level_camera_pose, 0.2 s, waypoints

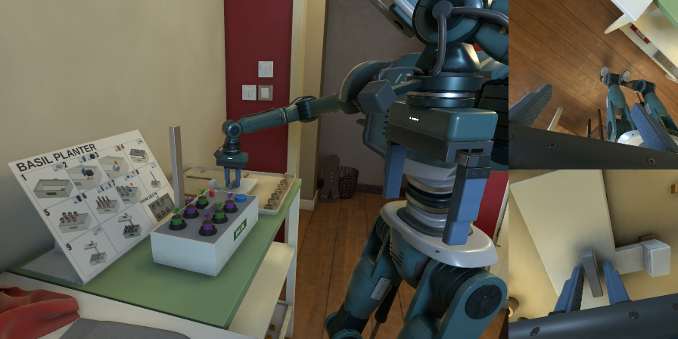R -80 403 1103, 0 100 0, -96 0 29, 28. L 197 154 340, 0 100 1, -12 -1 99, 110. Base. Camera 447, 0 30 95, 100 0 0
R480601526500600500404500529028 L549538335500600501488499599110 B500500500

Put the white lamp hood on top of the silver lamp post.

R480601526500600500404500529000
